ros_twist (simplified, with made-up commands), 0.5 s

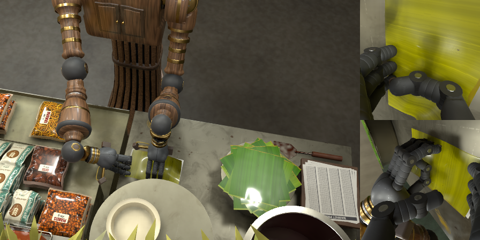R 666 159 1028, -17 87 -46, -3 -47 -88, 37, tips 0 17 124, 23 69 148, 0 72 147, -23 74 147. L 649 238 953, 36 0 -93, -93 0 -36, 0, tips 0 -22 111, 23 -38 146, 0 -39 147, -23 -39 147. Camera 1224 320 2410, -49 -1 -87, -15 99 7

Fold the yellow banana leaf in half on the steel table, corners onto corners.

right_twist: {linear: {x: 0.000, y: 0.000, z: 0.000}, angular: {x: 0.00, y: 0.00, z: 0.00}}
right_gripper: {position: 0.039}
right_thumb: {thumb_x: 0.000, thumb_y: 0.000, thumb_z: 0.000}
right_index: {index_x: 0.000, index_y: 0.000, index_z: 0.000}
right_middle: {middle_x: 0.000, middle_y: 0.000, middle_z: 0.000}
right_ring: {ring_x: 0.000, ring_y: 0.000, ring_z: 0.000}
left_twist: {linear: {x: -0.001, y: 0.002, z: 0.005}, angular: {x: 0.00, y: 0.01, z: 0.00}}
left_gripper: {position: 0.000}
left_thumb: {thumb_x: 0.000, thumb_y: 0.000, thumb_z: -0.002}
left_index: {index_x: 0.000, index_y: 0.000, index_z: 0.000}
left_middle: {middle_x: 0.000, middle_y: 0.000, middle_z: 0.000}
left_ring: {ring_x: 0.000, ring_y: 0.000, ring_z: 0.000}
